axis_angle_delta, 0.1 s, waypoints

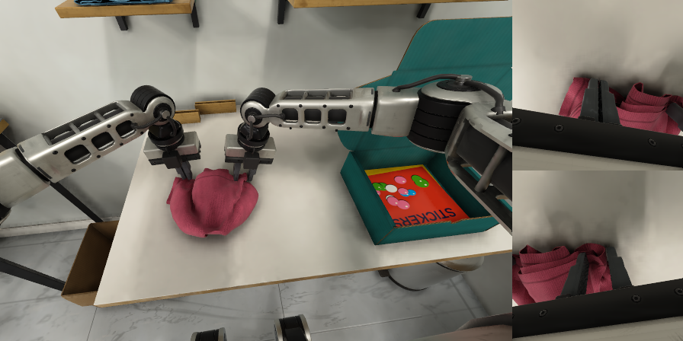R 477 -27 797, 1 20 -98, -1 -98 -20, 27. L 496 119 804, 0 -5 -100, -1 -100 5, 2. Base. Head -8 50. Camera 116 -11 1248, 64 -9 -77, -14 -99 0

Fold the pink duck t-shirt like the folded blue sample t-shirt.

right position: 0.0 0.1 0.0; rotation: 0.08 1.00 0.01 0.5; gripper: 1.7
left position: 0.0 0.0 0.0; rotation: -0.95 0.27 0.17 0.2; gripper: 0.0
base: 0.0 0.0 0.0
head: 0.2 -0.1
